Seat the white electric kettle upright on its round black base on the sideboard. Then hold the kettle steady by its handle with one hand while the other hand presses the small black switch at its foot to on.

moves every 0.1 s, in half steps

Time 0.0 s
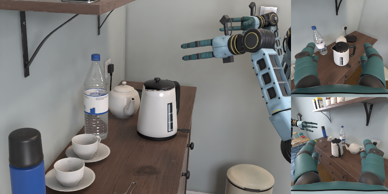C519 R596562664418507444444505583112t519434631i519566631m481566631r481434631e663627671 L547565554439530573578504563112t519566631i519434631m481434631r481566631e608609476

R502500500 L502500500
R502502500 L502502500
R502508500e500510500 L502508500e500510500
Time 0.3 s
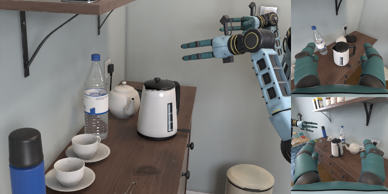C519 R596562664418507444444506583112t519434631i519566631m481566631r481434631e663627670 L547566554439530573578504563112t519566631i519434631m481434631r481566631e608609476

R502518498e500520500 L502518498e500520500
R502530498e500532502 L502530498e498532500
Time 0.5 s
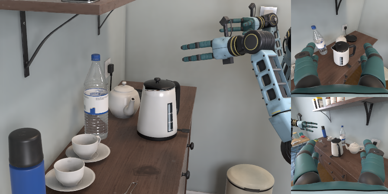C519 R596563664418507444444506583112t519434631i519566631m481566631r481434631e663628670 L547567554439530573578504563112t519566631i519434631m481434631r481566631e608610476

R502540498e500542502 L502540498e498542500
R502550500e500550498 L502550500e502550500
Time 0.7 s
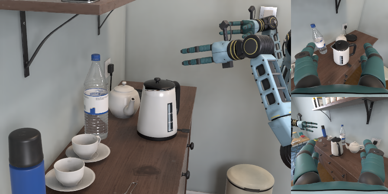C519 R596567663418507444444506583112t519434631i519566631m481566631r481434631e663632670 L547570554439530573578504563112t519566631i519434631m481434631r481566631e608614476

R502560500e503556490 L502560500e508556500
R502560500e503556490 L502560500e508558500
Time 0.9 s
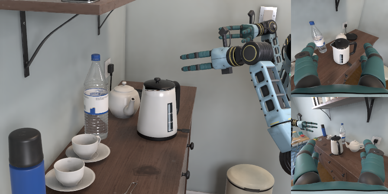C519 R596572664418507444444506583112t519434631i519566631m481566631r481434631e663636670 L547576554439530573578504563112t519566631i519434631m481434631r481566631e609619476

R502556498e502554492 L504558498e506556500
R502552498e500552498 L502552498e502552500
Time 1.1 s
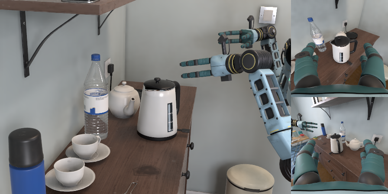C519 R596577663418507444444506583112t519434631i519566631m481566631r481434631e663641669 L547581554439530573578504563112t519566631i519434631m481434631r481566631e610624476

R502552500e500552500 L502550498e500552500
R502548500e500550504 L502548500e496550500
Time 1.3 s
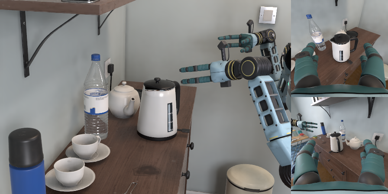C519 R596582663418507444444506583112t519434631i519566631m481566631r481434631e664646669 L547586554439530573578504563112t519566631i519434631m481434631r481566631e610629476

R502548500e500550502 L502548500e498550500
R502548500e500548502 L502548500e498548500
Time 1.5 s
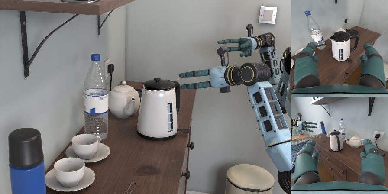C519 R596586664418507444444506583112t519434631i519566631m481566631r481434631e664650669 L547590554439530573578504563112t519566631i519434631m481434631r481566631e609633476

R504550500e500550498 L502550498e502550500
R502548500e500550500 L502548498e500550500
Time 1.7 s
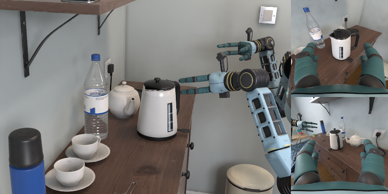C519 R596591664418507444444506583112t519434631i519566631m481566631r481434631e664655669 L547594554439530573578504563112t519566631i519434631m481434631r481566631e610637477

R502548498e500550502 L502546500e498548500
R502550498e500550502 L502548500e498550500
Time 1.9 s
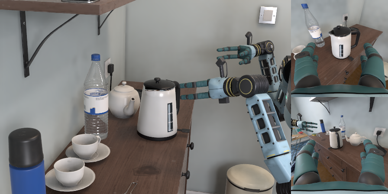C519 R596595664418507444444506583112t519434631i519566631m481566631r481434631e664659669 L547599554439530573578504563112t519566631i519434631m481434631r481566631e610642477

R502552498e500552500 L502552500e500552500
R502548500e500550502 L502550498e500552500
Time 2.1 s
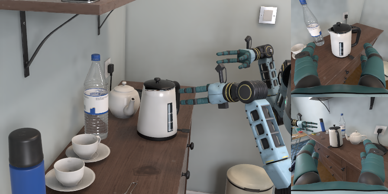C519 R596600663418507444444506583112t519434631i519566631m481566631r481434631e664664669 L547603554439530573578504563112t519566631i519434631m481434631r481566631e609646476

R502548500e500550502 L502548498e500550500
R502548500e500550500 L502548500e500550500
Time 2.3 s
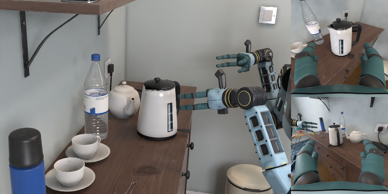C519 R596604663418507444444506583112t519434631i519566631m481566631r481434631e664668669 L547608554439530573578504563112t519566631i519434631m481434631r481566631e609651477

R502550500e500550500 L502548500e500550500
R502548500e500550502 L502548500e498548500
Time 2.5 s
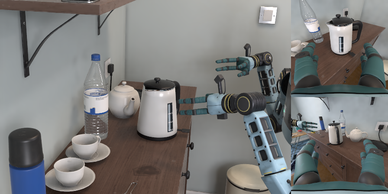C519 R596608664418507444444506583112t519434631i519566631m481566631r481434631e664673669 L547612554439530573578504563112t519566631i519434631m481434631r481566631e609655477

R502550500e500552500 L502550500e500550498
R502548498e500550502 L502550500e500550500
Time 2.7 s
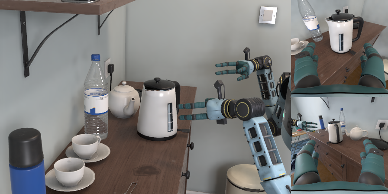C519 R596613664418507444444506583112t519434631i519566631m481566631r481434631e664677669 L547617554439530573578504563112t519566631i519434631m481434631r481566631e609660476

R502550498e500550500 L502550500e500550500
R502550498e500550500 L502548498e500550500
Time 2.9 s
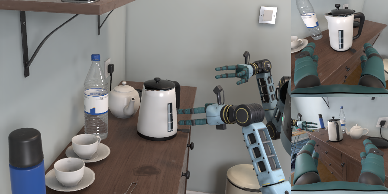C519 R596617663418507444444506583112t519434631i519566631m481566631r481434631e664682669 L547621554439530573578504563112t519566631i519434631m481434631r481566631e609664476

R502546500e498548504 L502544498e496548500
R502536500e495544514 L502538498e490542499
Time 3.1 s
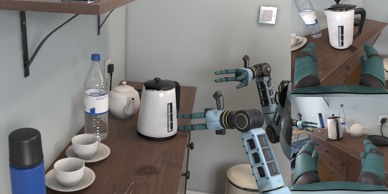C519 R596622663418507444444506583112t519434631i519566631m481566631r481434631e663686669 L547625554439530573578504563112t519566631i519434631m481434631r481566631e609668476

R502526500e495532514 L502526500e490532499
Re498518508 L502514500e494518500
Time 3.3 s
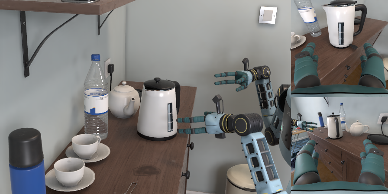C519 R596624664418507444444506583112t519434631i519566631m481566631r481434631e663689671 L547628554439530573578504563112t519566631i519434631m481434631r481566631e608672476

L502506500e498506500
hold
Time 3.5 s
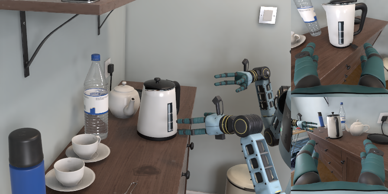C519 R596625664418507444444506583112t519434631i519566631m481566631r481434631e663690671 L547629554439530573578504563112t519566631i519434631m481434631r481566631e608672476

hold
hold
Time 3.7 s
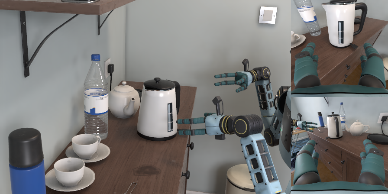C519 R596625664418507444444506583112t519434631i519566631m481566631r481434631e663690671 L547629554439530573578504563112t519566631i519434631m481434631r481566631e608672476

R485490487506496494500t500508500i500492500m500492500r500508500
R465476476515494487500t500512500i500488500m500488500r500512500
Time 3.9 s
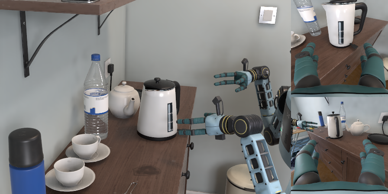C519 R594624662419510443443505582107t519439632i519562632m481562632r481438632e663689672 L547629554439530573578504563112t519566631i519434631m481434631r481566631e608672476

R446464463523490479500t500511500i500489500m500489500r500511500
R436458457525490475500t500511499i500490499m500490499r500510499
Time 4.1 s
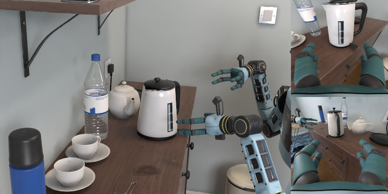C519 R589621659422519441440503580092t519446631i519555632m481555632r481445632e661683681 L547629554439530573578504563112t519566631i519434631m481434631r481566631e608672476

R432454452527490473500t500511500i500489500m500489500r500511500
R433454450527490473500t500511500i500489500m500489500r500511500
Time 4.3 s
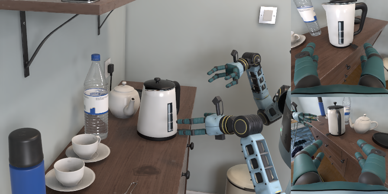C519 R583617655426531440438502578079t519453631i519549631m481549631r481451631e658671693 L547629554439530573578504563112t519566631i519434631m481434631r481566631e608673476

R434454453527488473500t500511500i500488500m500488500r500512500
R436458453527488475500t500505500i500490500m500490500r500510500
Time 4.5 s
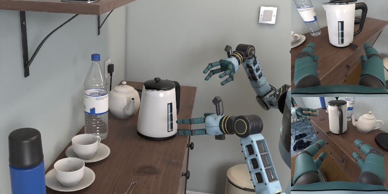C519 R577614650432543440434500575066t519460631i519542631m481542631r481458631e657654702 L547629554439530573578504563112t519566631i519434631m481434631r481566631e608673476

R448464465523492479500t500505500i500496500m500496500r500504500
R455468482517498483500t500501500
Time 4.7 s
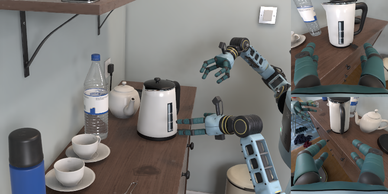C519 R573611647438552442431499573061t519461631i519539631m481539631r481461631e663630706 L547629554439530573578504563112t519566631i519434631m481434631r481566631e608673476

R461470488513502487500t500507499i500492499m500492499r500508499
R457472480513498489500t500502500i500497500m500497500r500503500
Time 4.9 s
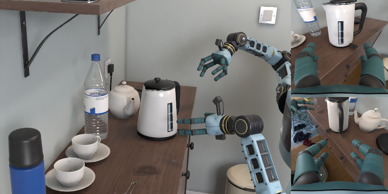C519 R569609646440557445432500573056t519464631i519536631m481536631r481464631e669608702 L547629554439530573578504563112t519566631i519434631m481434631r481566631e608673476

R448470469517494485500t500501500i500499500m500499500r500501500
R438464459521490481500t500498500
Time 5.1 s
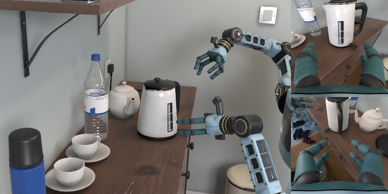C519 R565606644444564447431499572055t519464631i519536631m481536631r481464631e667597697 L547629554439530573578504563112t519566631i519434631m481434631r481566631e608673476

R429462446525488477500
R423468436527488475500t500499500
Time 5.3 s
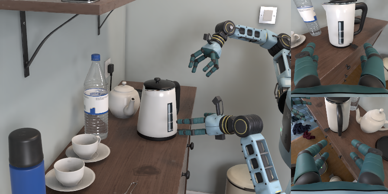C519 R558603640451572450428499569057t519463631i519537631m481537631r481463631e659586690 L547629554439530573578504563112t519566631i519434631m481434631r481566631e608672476

R420484430525488475500e368438415
R418504428523488477500e362474427
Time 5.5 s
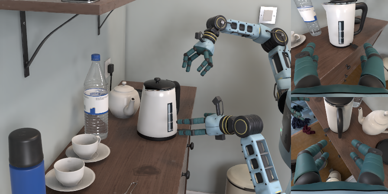C519 R551602634459580455425499566058t519463631i519537631m481537631r481463631e648578682 L547629554439530573578504563112t519566631i519434631m481434631r481566631e608672476

R429526436517492483500e380504452
R447540449511494491500e411522477
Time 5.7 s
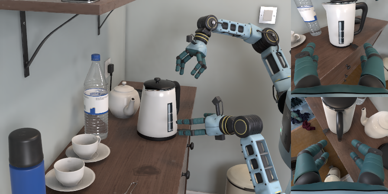C519 R545605628465584459424500564058t519463631i519537631m481537631r481463631e636578676 L547629554439530573578504563112t519566631i519434631m481434631r481566631e608672476

R472534468504498496500e448522495
R489518485e476514503
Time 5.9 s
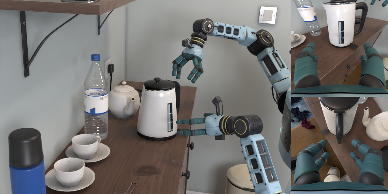C519 R542608625467585460423500564058t519463631i519537631m481537631r481463631e630580675 L547629554439530573578504563112t519566631i519434631m481434631r481566631e608672476

hold
hold
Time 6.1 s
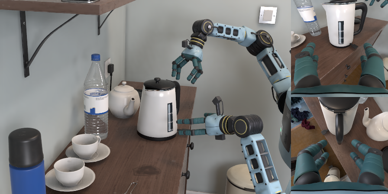C519 R542608625466585459423500564058t519463631i519537631m481537631r481463631e629581676 L547629554439530573578504563112t519566631i519434631m481434631r481566631e608672476

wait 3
R504500500
hold
R504498500
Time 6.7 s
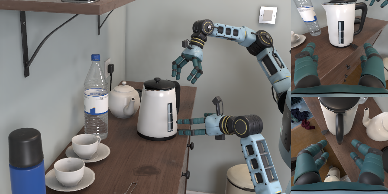C519 R542608625466585459423500564058t519463631i519537631m481537631r481463631e630581676 L547629554439530573578504563112t519566631i519434631m481434631r481566631e608672476

hold
hold
hold
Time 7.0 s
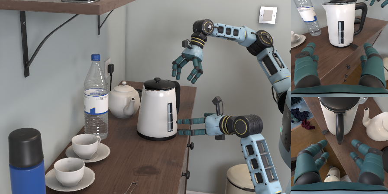C519 R542608625466585459423500564058t519463631i519537631m481537631r481463631e630581676 L547629554439530573578504563112t519566631i519434631m481434631r481566631e608672476

R495520490t500510500i500491500m500491500r500509500
R485540479t500512500i500488500m500488500r500512500e478516501
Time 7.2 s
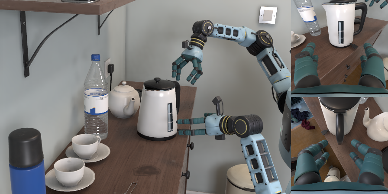C519 R542610624466585459423500564049t519468631i519533631m481533631r481467631e629581676 L547629554439530573578504563112t519566631i519434631m481434631r481566631e608672476

R477558471t500511500i500488500m500488500r500512500e466526504
R474562471t500507499i500488498m500488498r500512498e462532506
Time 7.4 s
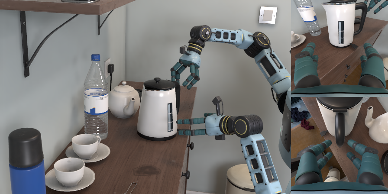C519 R539615622466585459423500564035t519475631i519526631m481526631r481474631e627583676 L547629554439530573578504563112t519566631i519434631m481434631r481566631e608673476

R477556475t500503500i500496500m500496500r500504500e466530504
R483544479t500508498i500489497m500489497r500511497e472526505
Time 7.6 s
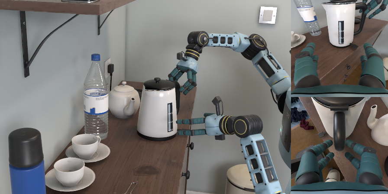C519 R537620619466585460423500564029t519477631i519522631m481522631r481478631e624585676 L547629554439530573578504563112t519566631i519434631m481434631r481566631e608672476

R493526488t500500501i500502500m500502500r500498500e482518503
R498512494
